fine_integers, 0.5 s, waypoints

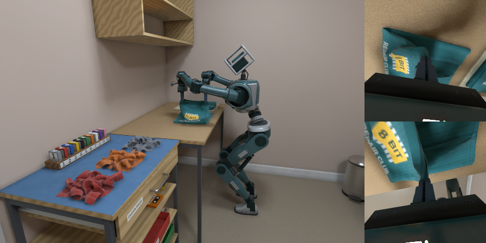R 319 68 960, -1 0 -100, -1 -100 0, 3. L 521 67 962, -1 -2 -100, 0 -100 2, 3. Base. Camera -24 1881 1303, 28 -92 -27, -96 -28 -2
31881,6756,96050,31407,-130,-117,338,52145,6684,96200,31265,-45,-82,349,0,0,0

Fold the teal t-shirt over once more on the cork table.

31641,4088,94675,31406,-128,-123,155,51974,3980,94840,31264,-51,-75,220,-2,3,0
